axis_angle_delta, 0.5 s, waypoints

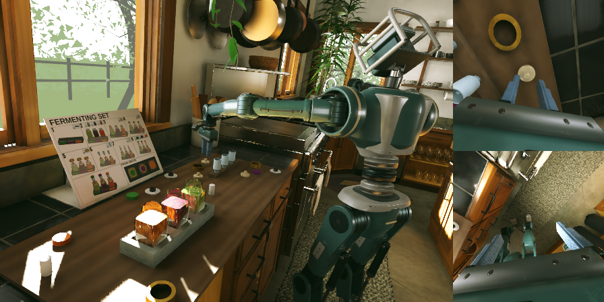R 364 -202 254, 0 0 -100, 0 -100 0, 110. L 546 495 66, 1 0 -100, 99 14 1, 36. Base. Camera -686 1010 476, 86 -43 -28, -42 -90 11

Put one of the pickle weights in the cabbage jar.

right position: 0.0 0.0 0.0
left position: -0.5 0.2 -2.3; rotation: 0.47 0.88 -0.02 0.7
base: 0.0 0.0 0.0
